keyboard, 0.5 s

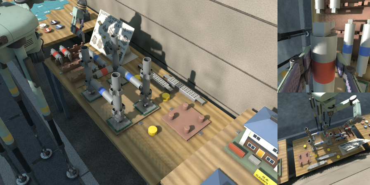R -409 785 1409, -31 92 -24, 71 39 58, 41. Base. Camera 1770, 0 69 72, 100 0 0

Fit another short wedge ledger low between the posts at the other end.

> d60 r40 s94 q7 x9
